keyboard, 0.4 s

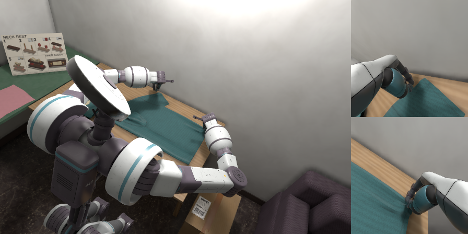R 412 1201 1065, 2 100 4, 48 -5 88, 0, tips 22 56 150, 31 67 154, 6 66 153. L 25 1161 1396, -1 100 6, 25 6 -97, 0, tips 21 -53 150, 31 -66 154, 5 -65 153. Base. Camera 2027, 11 72 69, 99 -15 0

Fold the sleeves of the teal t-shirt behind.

R> r1 L> d1 f9 w2 k1 q3 z9 thumb -1 9 2 index 0 -8 2 middle 0 -6 1
